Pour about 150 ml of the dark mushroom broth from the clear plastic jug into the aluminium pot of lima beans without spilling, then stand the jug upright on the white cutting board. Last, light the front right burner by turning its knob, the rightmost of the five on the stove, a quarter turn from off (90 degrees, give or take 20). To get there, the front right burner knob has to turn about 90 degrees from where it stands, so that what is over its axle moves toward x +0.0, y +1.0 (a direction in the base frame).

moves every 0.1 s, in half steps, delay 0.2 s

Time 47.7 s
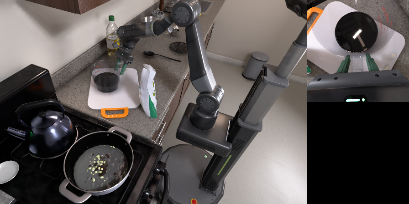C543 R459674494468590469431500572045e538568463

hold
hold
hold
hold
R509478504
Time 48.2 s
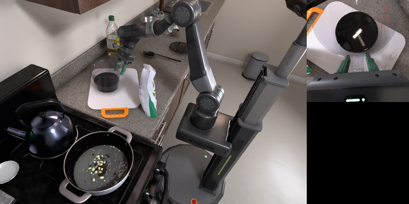C543 R459674494468590469431500572045e539568463

R517454511
R525428519
R525414523503500499500
R507408509513502501500
R483416489524506504500
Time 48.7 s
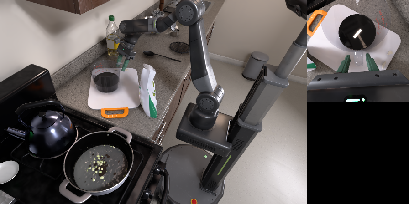C543 R463662497468590470431499572045e546564461

R468434458532506502500
R459452433532502501500
R459466418532500502500
R464472411528498505500
R472476406524494506500
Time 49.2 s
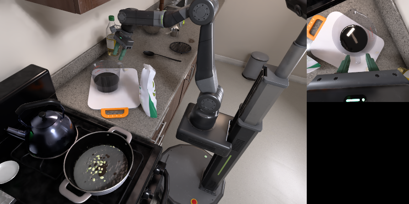C543 R456644488466594493433481572045e554559447

R478482404522492505500
R483486402519492506500
R489488398518490508500
R497492399517488507500
R503496399516486504500
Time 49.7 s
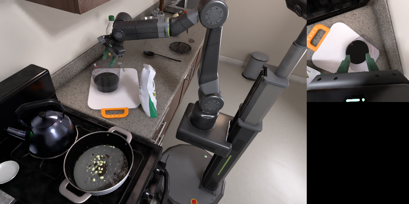C543 R449639462461591512431462562045e559557437

R508498399516486504500
R515502398516486504500
R523506399514484504500
R528510403514484502500
R535514406516484503500
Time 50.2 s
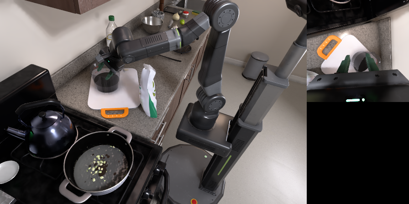C543 R451639434454587520426450545045e564557431

R542516409518482503500
R549518414519482501500
R554522418520482500500
R560526425524482499500
R565528432526482500500
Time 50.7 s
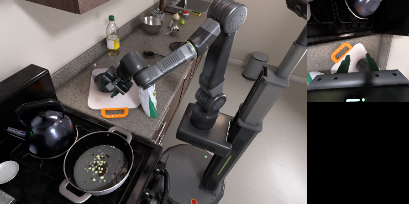C543 R462643408449581527421443524045e568556426

R569528440528482501500
R568528451532484501500
R564524462533486503500
R560522471532486502500
R557520478532486502500
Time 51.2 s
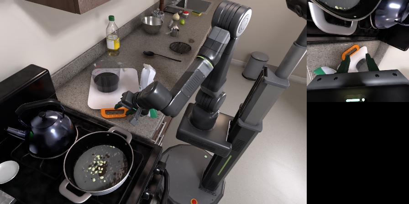C543 R480651391442571540421439494045e569557417

R553518483533488503500
R549514486534488506500
R547512487534490506500
R544510488534490508500
R540508487534490508500
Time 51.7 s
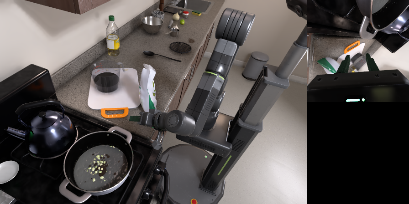C543 R495655385433553553426442465045e570560406

R539508486534490508500
R539510486534490508500
R537512483534490506500
R535514478534490506500
R536520472534490508500
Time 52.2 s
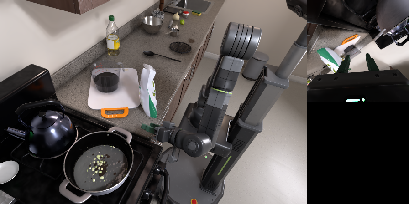C543 R506658381425529559435452441045e572566390

R538526466532490507500
R540536461533490505500
R542548457533488503500
R544562453532486501500
R542572452527486498500
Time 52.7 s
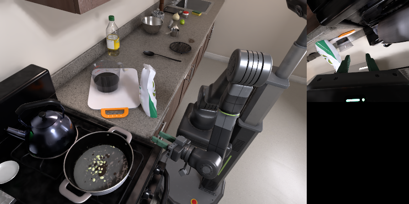C543 R517666371418506557445471422045e577581368

R541580454521488496500
R537586459518488494500
R535590463515488491500
R534590466511490489500
R528580475508492490500
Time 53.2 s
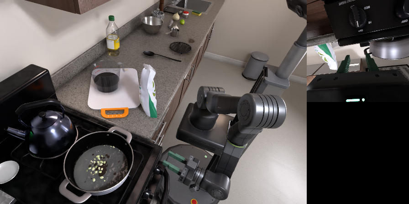C543 R528687358411496546455491411045e589603347

R522568483506492492500
R516550487503494493500
R512536492500496496500
R505518498499498497500
hold
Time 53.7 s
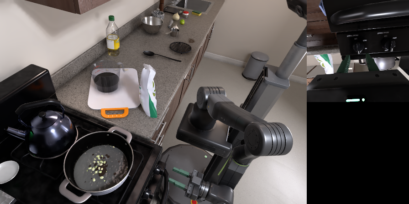C543 R535706352408499539461500408045e596617340

hold
hold
hold
R498500504
R496500505
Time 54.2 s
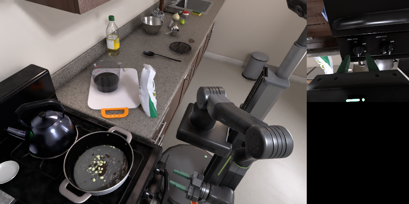C543 R536707352408500539461500408045e596617340

hold
hold
hold
hold
R472498514500500500495
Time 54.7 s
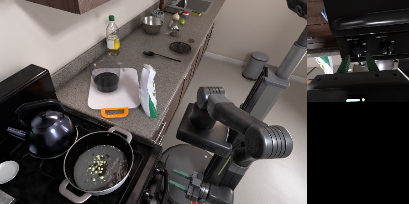C543 R535707352408500539461500408045e596618340

R445496522500500500487
R442498523
R457498521500500500483
R472498514
R484500508
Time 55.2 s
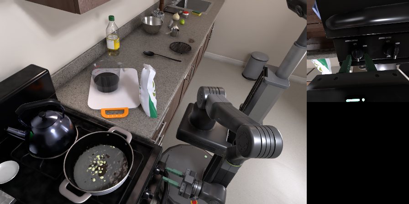C543 R525707356408500539461500408028e585617340

R491500505
hold
hold
R496500505500500500472
hold
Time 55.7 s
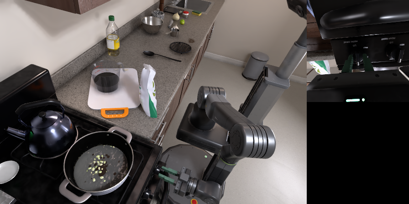C543 R523707357408500539461500408028e583617340

hold
hold
hold
hold
R494500504505500498500
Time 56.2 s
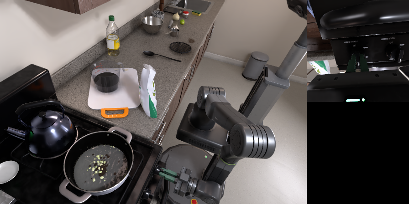C543 R523707357408500539461500408011e583617340

R494500504530500486500
R494500504556500476500
R494500504577500467500
R494500504590500462500
R493500506593500459500
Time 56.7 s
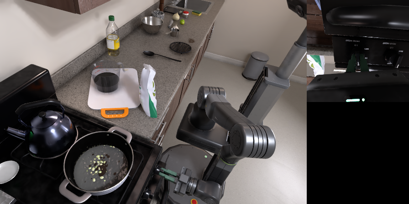C543 R523707357408500539463530412011e583617340

R493500506595500460500
R493500506593500459500
R493500506587502463500
R495500507572502467500
R495500507556502476519
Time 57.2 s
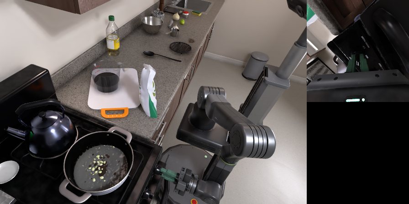C543 R523707357408500539487594470011e583617340

R493500506532502485500
hold
hold
hold
R494494504502500501500
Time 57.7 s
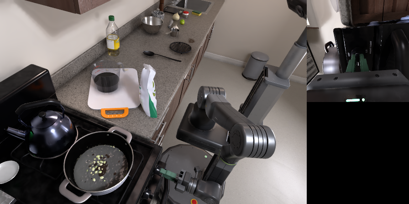C543 R523707357408500539502600503024e583617340

R498496504
R517498496
R541498485
R565498473
R573498470
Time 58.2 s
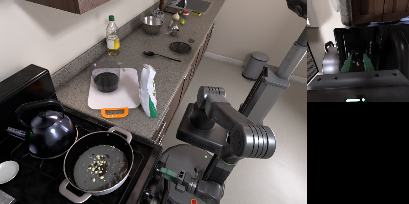C543 R525707356408500539502600504030e587617340

R547500481
R515500495
hold
hold
hold
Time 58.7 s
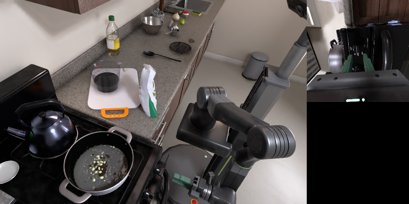C543 R537707351408500539502600504030e598617340

hold
hold
hold
hold
hold
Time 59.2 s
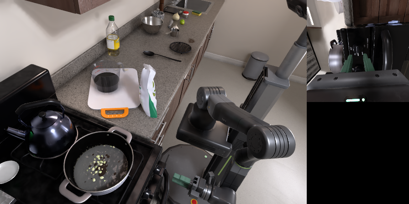C543 R537707351408500539501600504030e598617340

hold
hold
hold
hold
hold
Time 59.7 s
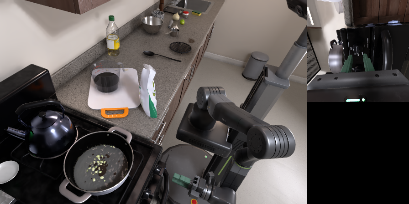C543 R537707351408500539501600504030e598617340

hold
hold
hold
hold
hold
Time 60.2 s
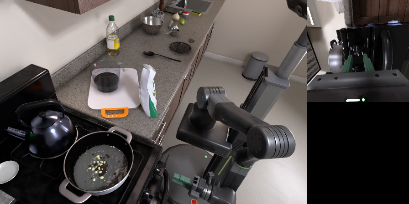C543 R537707351408500539501600504030e598617340

hold
hold
hold
hold
hold
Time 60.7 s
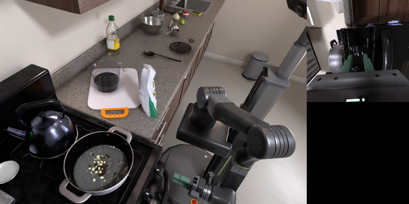C543 R537707351408500539501600504030e598617340

hold
hold
hold
hold
hold
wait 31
done
